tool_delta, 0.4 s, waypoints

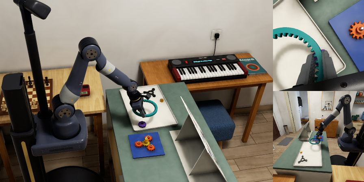R 78 1276 1449, 39 92 -3, -9 1 -100, 16. Base. Camera 1378, 2 61 80, 100 -3 0

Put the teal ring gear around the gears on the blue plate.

R499647495485501535484 B500500500
